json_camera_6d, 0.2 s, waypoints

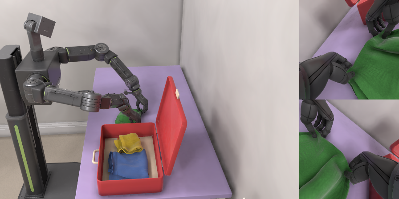R -95 150 1871, -11 81 58, 99 10 6, 3, tips 15 36 102, 15 53 105, 4 52 106, -11 47 102, -23 47 92. L -58 77 1995, -15 87 48, -88 -33 33, 4, tips 16 -35 102, 20 -52 106, 3 -52 105, -11 -46 102, -23 -46 92. Base. Camera 1097, 0 -86 -51
{"right": {"position": [-0.095, 0.150, 1.871], "rotation": [0.012, -0.583, 0.812, 0.993, 0.099, 0.056], "gripper": 0.003, "thumb": [0.015, 0.036, 0.102], "index": [0.015, 0.053, 0.105], "middle": [0.004, 0.052, 0.106], "ring": [-0.011, 0.047, 0.102], "little": [-0.023, 0.047, 0.092]}, "left": {"position": [-0.058, 0.077, 1.995], "rotation": [-0.446, 0.372, -0.814, -0.883, -0.333, 0.331], "gripper": 0.004, "thumb": [0.016, -0.035, 0.102], "index": [0.020, -0.052, 0.106], "middle": [0.003, -0.052, 0.105], "ring": [-0.011, -0.046, 0.102], "little": [-0.023, -0.046, 0.092]}, "base": [0.000, 0.000, 0.000]}

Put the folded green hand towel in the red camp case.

{"right": {"position": [-0.096, 0.142, 1.865], "rotation": [0.007, -0.577, 0.817, 0.992, 0.108, 0.068], "gripper": 0.000, "thumb": [0.017, 0.058, 0.090], "index": [0.017, 0.034, 0.098], "middle": [0.004, 0.042, 0.102], "ring": [-0.011, 0.045, 0.102], "little": [-0.023, 0.047, 0.092]}, "left": {"position": [-0.060, 0.067, 1.991], "rotation": [-0.445, 0.375, -0.813, -0.883, -0.334, 0.329], "gripper": 0.000, "thumb": [0.017, -0.058, 0.090], "index": [0.017, -0.032, 0.098], "middle": [0.004, -0.043, 0.101], "ring": [-0.011, -0.044, 0.102], "little": [-0.023, -0.047, 0.092]}, "base": [0.000, 0.001, 0.000]}
